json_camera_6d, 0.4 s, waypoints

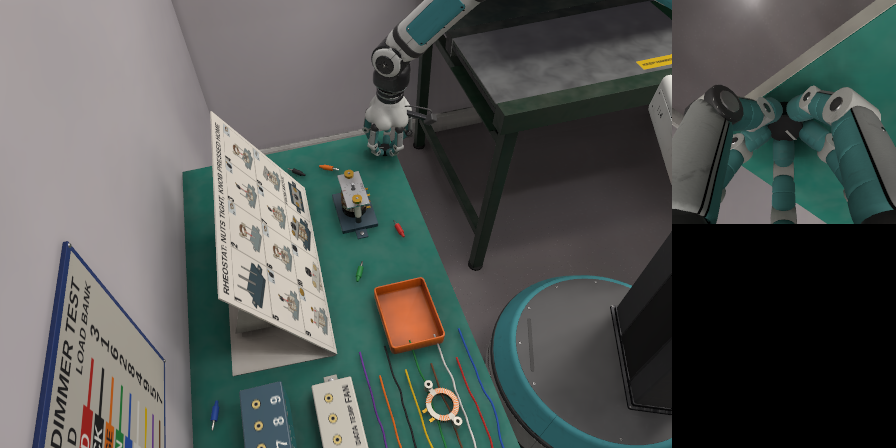R 121 -188 1240, 2 61 79, -98 16 -10, 22, tips 0 -16 145, 16 -5 146, 12 16 147, -12 16 147, -17 -5 146. Camera 884, -7 -62 -78
{"arm": {"position": [0.121, -0.188, 1.240], "rotation": [0.188, 0.772, -0.607, -0.982, 0.161, -0.099], "gripper": 0.022, "thumb": [0.000, -0.016, 0.145], "index": [0.016, -0.005, 0.146], "middle": [0.012, 0.016, 0.147], "ring": [-0.012, 0.016, 0.147], "little": [-0.017, -0.005, 0.146]}}

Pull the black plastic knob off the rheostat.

{"arm": {"position": [0.121, -0.187, 1.240], "rotation": [0.188, 0.772, -0.607, -0.982, 0.162, -0.099], "gripper": 0.023, "thumb": [0.000, -0.017, 0.145], "index": [0.018, -0.005, 0.146], "middle": [0.012, 0.017, 0.147], "ring": [-0.012, 0.018, 0.147], "little": [-0.018, -0.005, 0.146]}}
